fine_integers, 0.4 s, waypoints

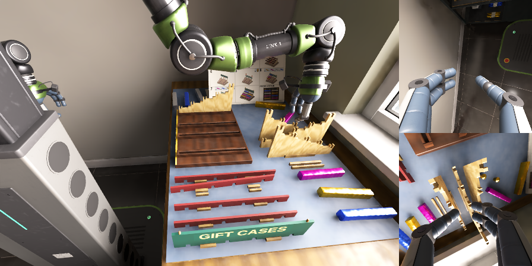R 80 -763 185, 23 -13 -97, 94 -24 25, 22, tips 0 -20 145, 12 19 147, -12 19 147. L 303 140 111, 42 -11 -90, -91 -2 -42, 36, tips 0 27 146, 12 -26 147, -12 -26 147. Base. Camera -401 -386 523, 77 -7 -64, -9 -100 1
7953,-76294,18516,22951,17643,1526,2182,0,-2001,14529,1151,1881,14668,-1151,1901,14671,30262,13992,11139,-20222,20231,-5638,3554,0,2706,14590,1151,-2558,14671,-1152,-2558,14671,0,0,0

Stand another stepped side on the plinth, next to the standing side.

5100,-78720,11498,21901,21979,684,2185,0,-2008,14525,1152,1847,14661,-1152,1823,14661,30257,13991,11137,-20235,20232,-5638,3602,0,2732,14595,1151,-2592,14679,-1151,-2592,14679,1,0,0
